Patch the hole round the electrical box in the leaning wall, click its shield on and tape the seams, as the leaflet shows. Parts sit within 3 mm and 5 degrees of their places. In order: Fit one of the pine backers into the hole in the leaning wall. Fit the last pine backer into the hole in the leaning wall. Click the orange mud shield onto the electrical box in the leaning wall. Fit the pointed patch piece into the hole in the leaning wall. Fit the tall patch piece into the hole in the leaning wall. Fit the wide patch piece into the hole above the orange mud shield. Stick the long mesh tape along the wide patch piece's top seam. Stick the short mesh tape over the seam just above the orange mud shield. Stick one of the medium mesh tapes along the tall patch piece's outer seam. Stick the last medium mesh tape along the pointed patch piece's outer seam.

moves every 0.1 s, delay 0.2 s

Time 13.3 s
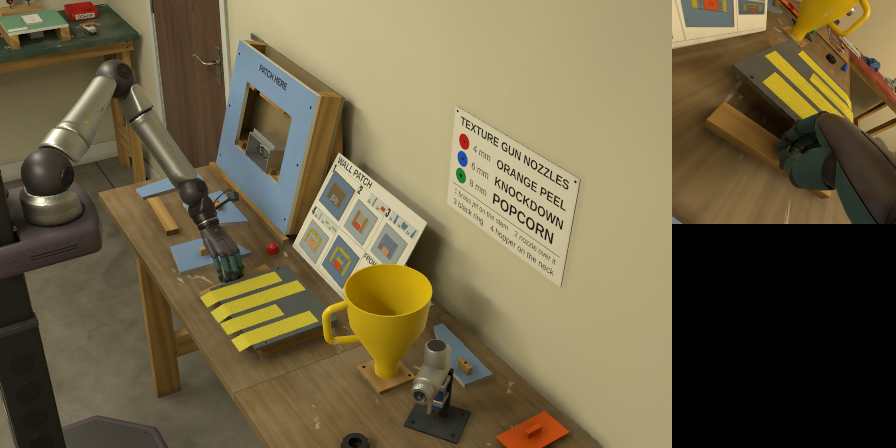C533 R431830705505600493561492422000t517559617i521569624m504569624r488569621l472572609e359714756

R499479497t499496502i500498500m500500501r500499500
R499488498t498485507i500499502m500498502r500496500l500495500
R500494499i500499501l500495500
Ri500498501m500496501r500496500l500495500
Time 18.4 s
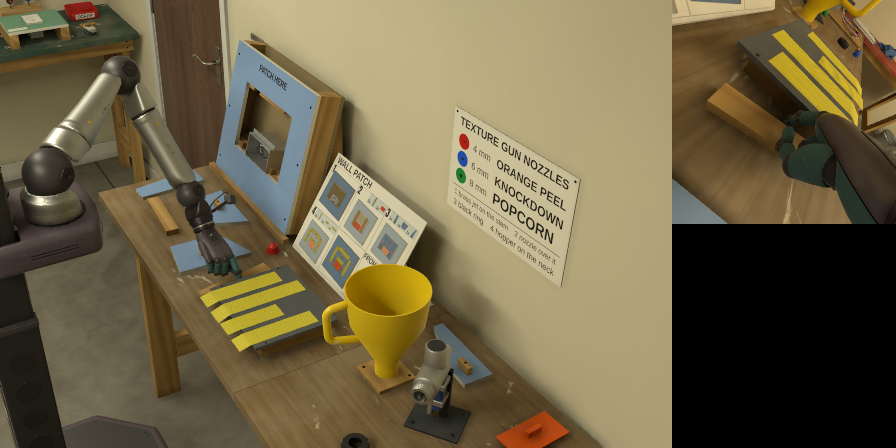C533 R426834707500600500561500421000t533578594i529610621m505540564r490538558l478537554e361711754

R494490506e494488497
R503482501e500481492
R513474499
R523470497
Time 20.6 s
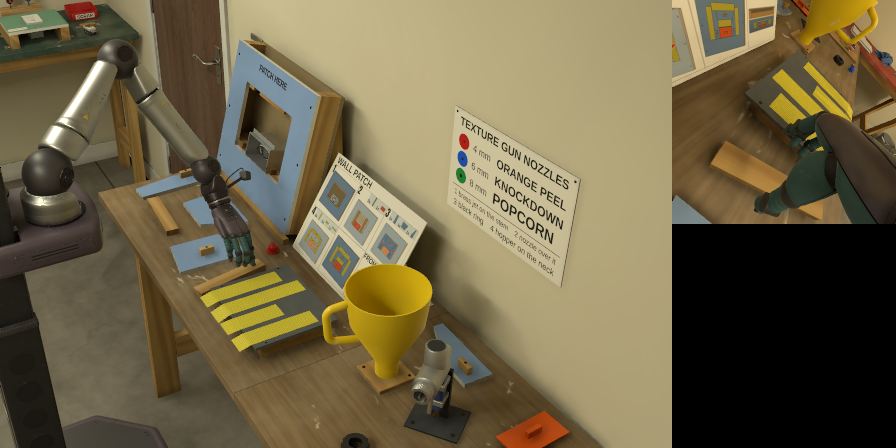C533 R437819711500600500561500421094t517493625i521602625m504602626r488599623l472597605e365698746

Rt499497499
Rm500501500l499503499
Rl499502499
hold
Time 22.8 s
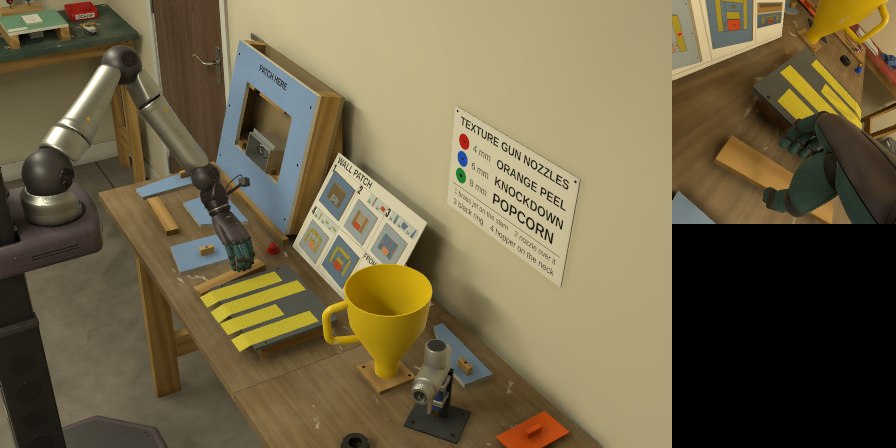C533 R437824711500600500564500423053t515513624i521581625m504581625r488582621l473584610e366702748

hold
R500508498500499500500
R500516498
R500524498
R500525499
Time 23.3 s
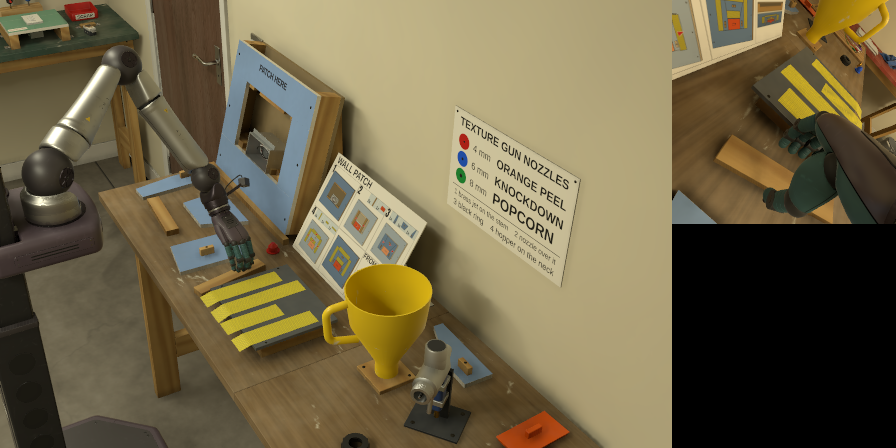C533 R437825711500600500564500423053t515513624i521581625m504581625r488582621l473584610e367704749

R500521499
R499515498
R500508498
hold
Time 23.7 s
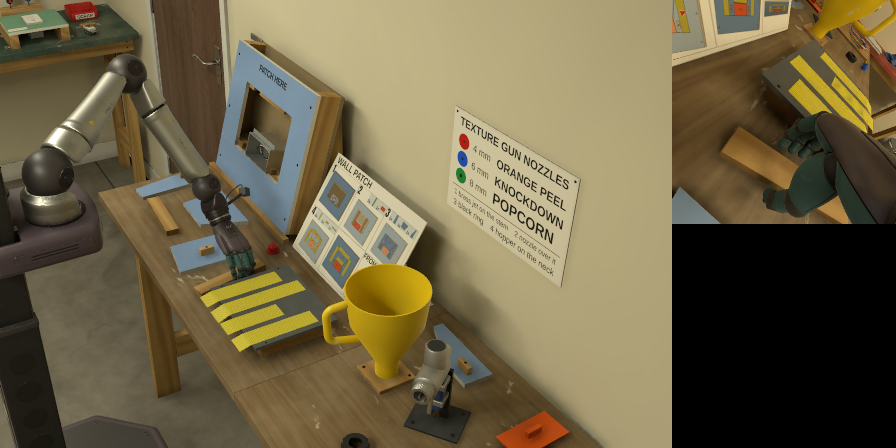C533 R437833711500600500565500424053t515513624i521581625m504581625r488582621l473584610e369711751

hold
Rt500505500i500495500m500495500r500495500l500497500
hold
Rt500505500i500495500m500495500r500495500l500497500
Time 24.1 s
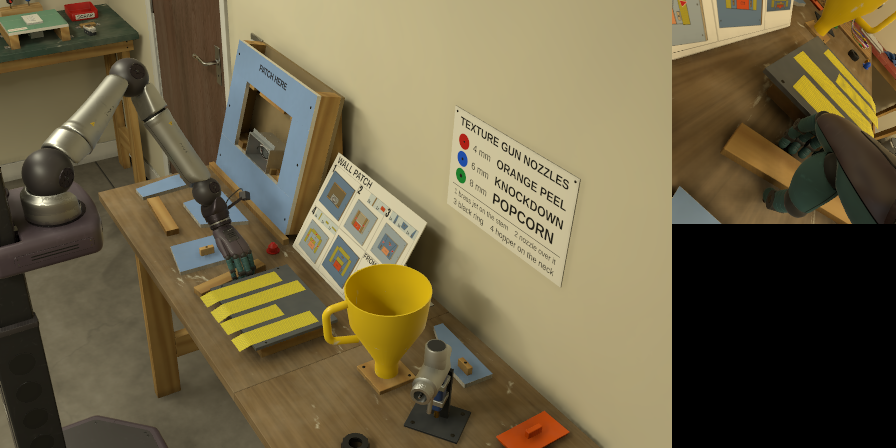C533 R437834711500600500565500424053t515513624i521581625m504581625r488581621l473584610e369712751

Rt500504500i500495500m500495500r500495500l500497500
Rt500504500i500495500m500495500r500495500l500497500
Rt500504500i500495500m500495500r500496500l500497500
Rt500504500i500495500m500495500r500496500l500497500
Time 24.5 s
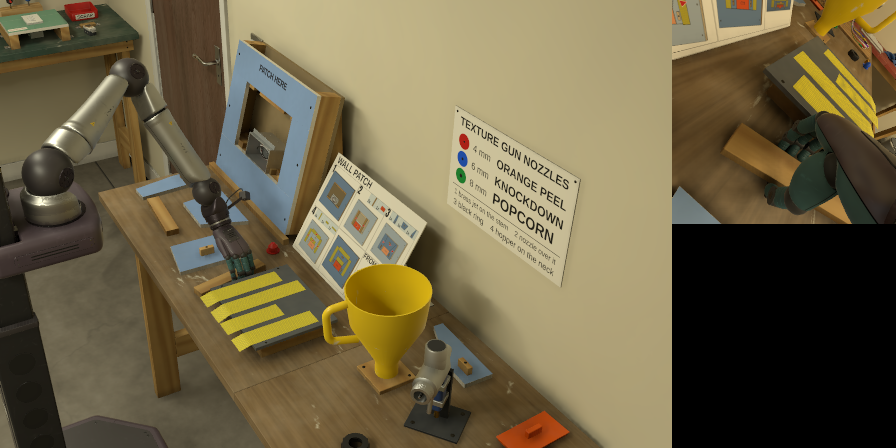C533 R437834711500600500565500424040t515519624i521574625m504574625r488575621l473579610e369712751

Rt500499500i500495500m500495500r500496500l500497500
R499500499t500505499i500498499m500499499r500494500l500491500
Rt501514497i500495498m500498499
Rt502523495i500492498m500498499r500497500
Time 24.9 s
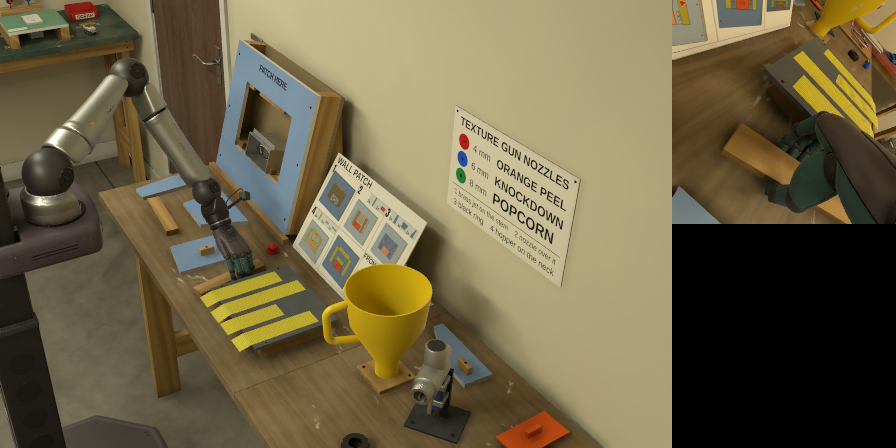C533 R437834711500600500565500424035t515519625i521569626m504569625r488569621l472574610e369712751

Rt501523494i499490498m500496499
R500498499i499489498m500495499r500496499l500498500
R500492499m500494498
R500485499i500488497
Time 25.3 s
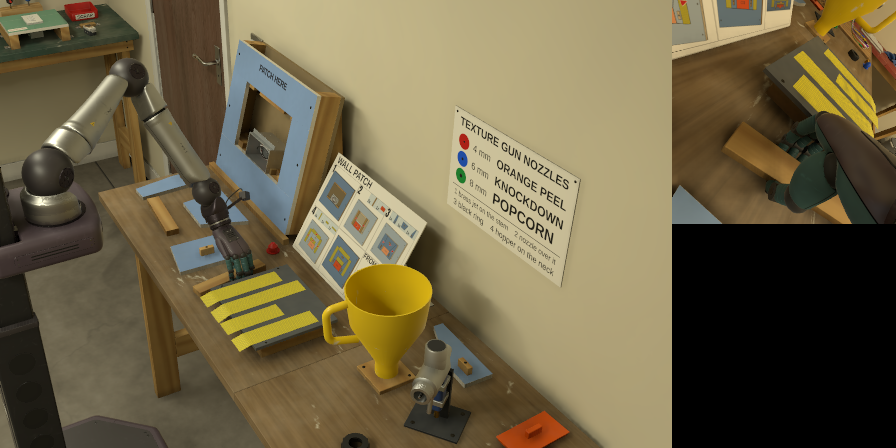C533 R437834711500600500565500424033t516523624i521570625m504570625r488569622l472568610e369712752

R500476499i500487497
R500472499
R499474498
R499480498
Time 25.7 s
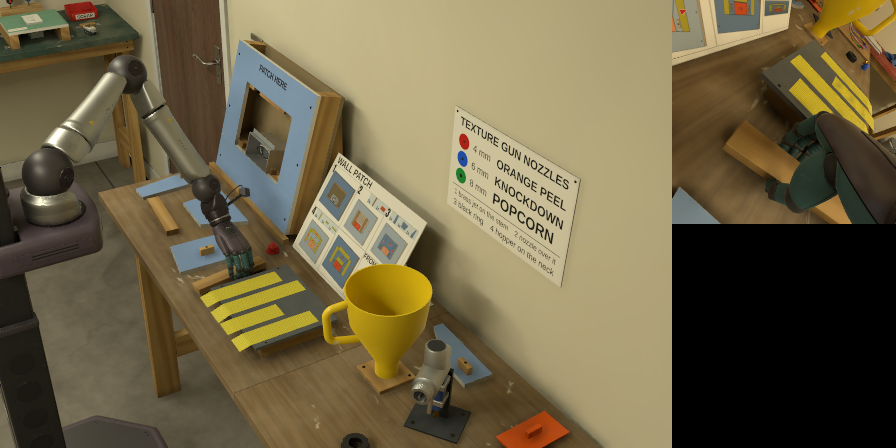C533 R437829711500600500565500424033t516523624i521570625m504570625r487569622l472567610e367707750

R499487499
hold
hold
Rt499521495
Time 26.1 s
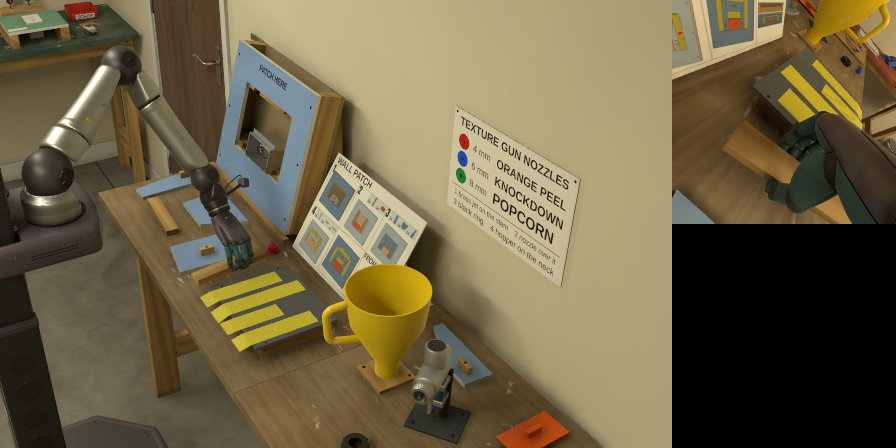C533 R437823711500600500565500424033t516523624i521570625m504570625r487569622l472567610e366702748

hold
hold
R499487504501502493500
R498474511503504486500
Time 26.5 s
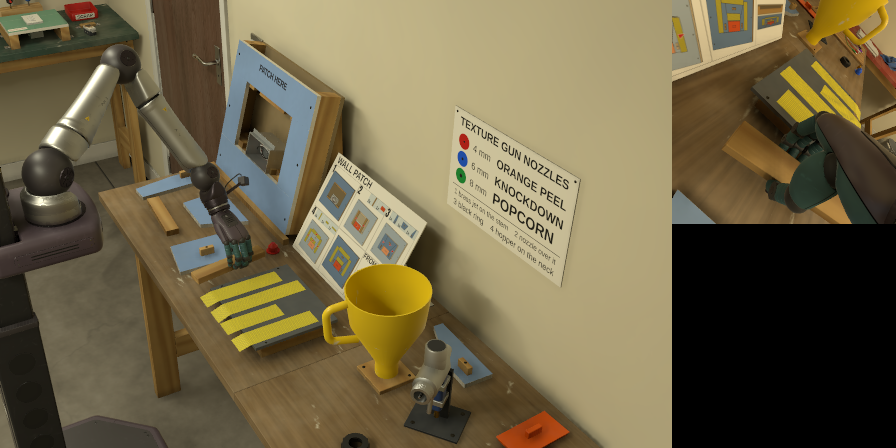C533 R437823711500600500565500424033t516522624i521570625m504570625r487569622l472567610e366702748

R496459523505506479500
R496451534506507475500
R497447545507507474500e419509517
R498447553508507474500e421515513
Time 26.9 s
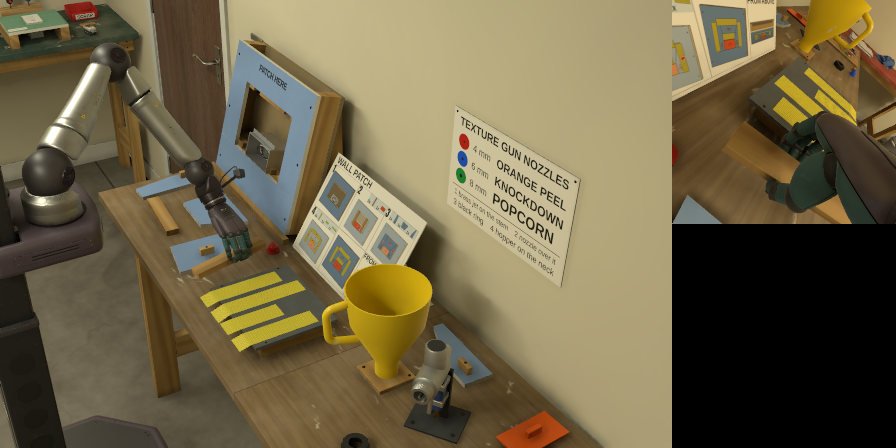C533 R437812717519598504560492420033t516522624i521570625m504570625r487569622l472567610e349702754

R499450559508507475500e428519508
R500453563508506476500e436526506
R501456565508506478500e446531505
R503458567508505478500t498521494i500488497r501495498e456535505
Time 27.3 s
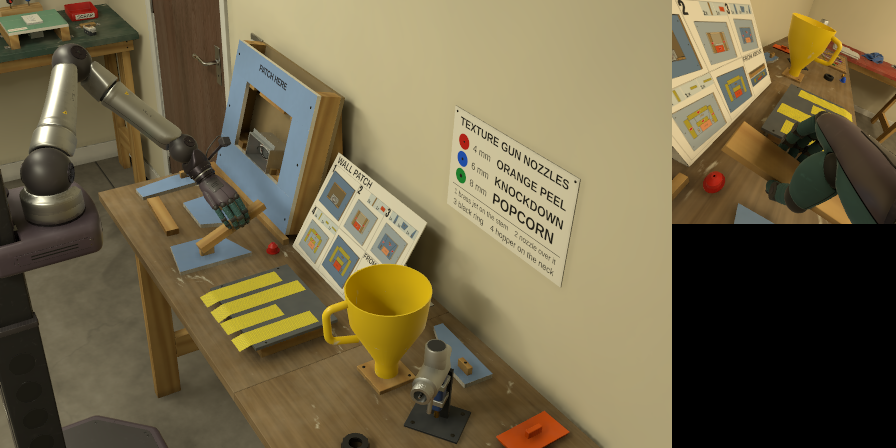C533 R438798733543590508551484415033t516522624i521570625m504570625r487569622l472567610e325707757

R505461568509505478500
R507464569509505478500
R509467569510505477500
R512471567510504477500m501495499r500496499
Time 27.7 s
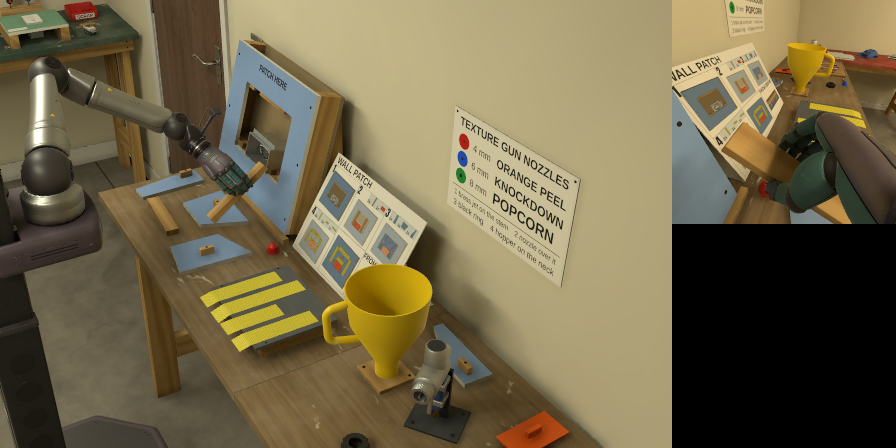C533 R440784755564575513540480411033t515522624i521570625m504570625r488569621l472567610e313719759

R515477563511504476500
R519483557511503476500
R520490546511503478500
R519495535509502481500
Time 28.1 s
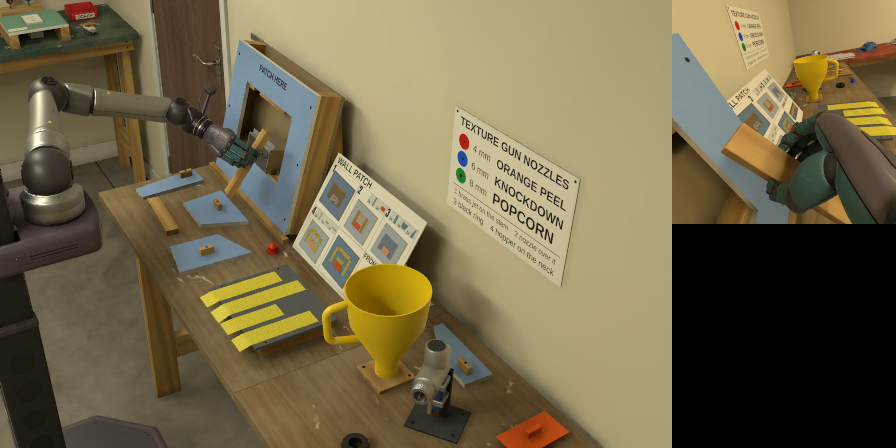C533 R445774777582555516530481407033t514522624i521570625m504570625r488570621l472567610e314736762

R515498522507501486500t501521494i500489497
R511500513505501490500
Re509518500
hold
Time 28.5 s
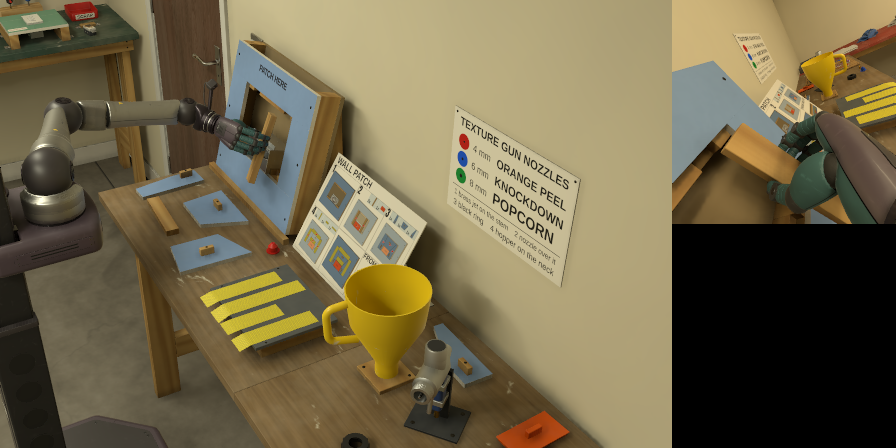C533 R451771789592535518524485404033t514522624i521570625m504570625r488570622l472567610e321747763

hold
R499499499
R499499499500499500500
hold
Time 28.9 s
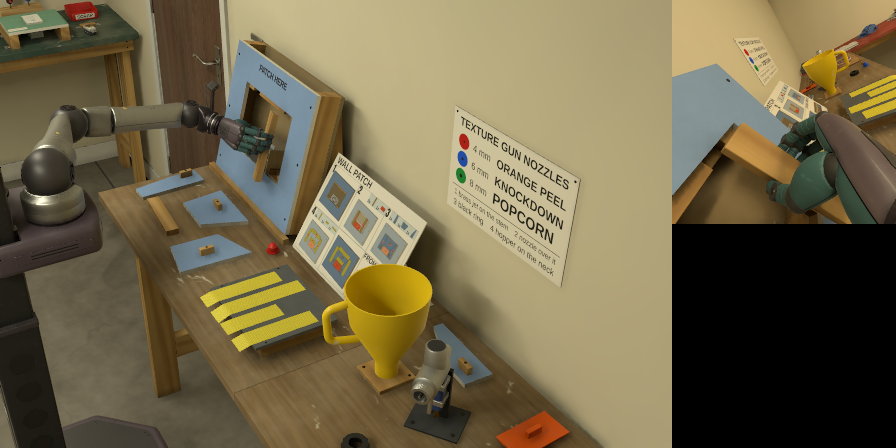C533 R452771790593532518523486404033t515522624i521570625m504570625r488570622l472567610e322750763

hold
R500499498
R502499499501501500500
R507500502502502500500
R511500504504502500500
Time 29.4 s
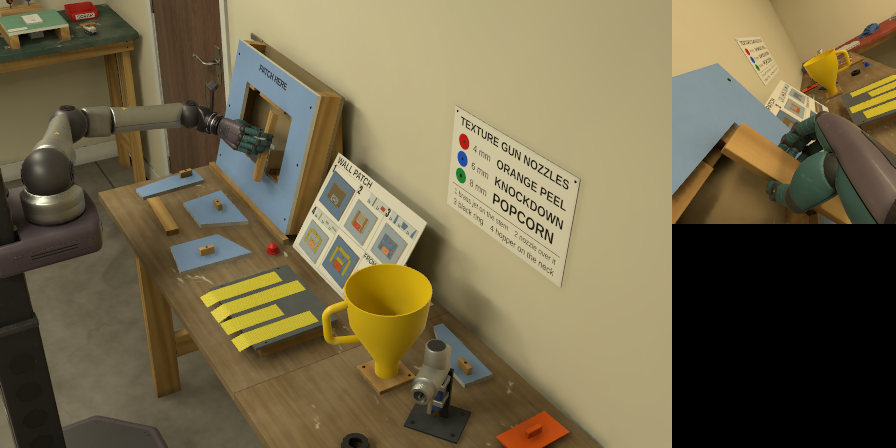C533 R452772791593532519524486404033t515522624i521570625m504570625r488570622l472567610e322750763

R513499506504502500500
R513498505503502499500
R511498505502501498500
R510499505502500497500
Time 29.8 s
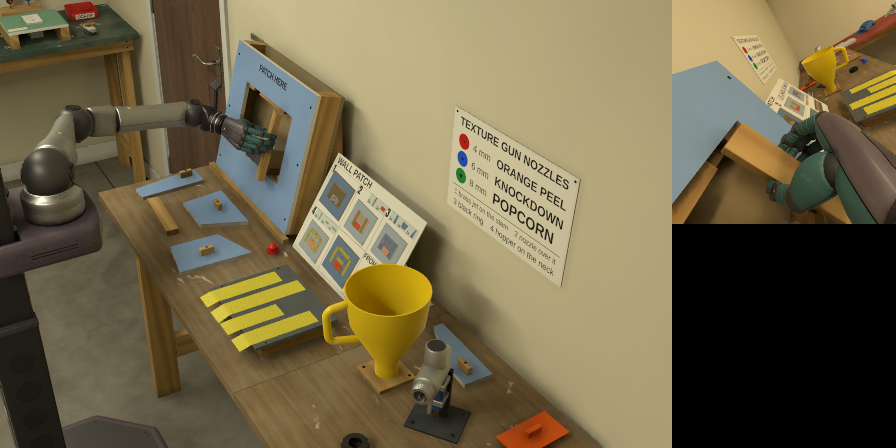C533 R456772792593531518522489403033t515522624i521570625m504570625r488570622l472567610e327750763

R509501504502500496500
R508501504502500496500t502521495
R505501505
R503501505501498498500
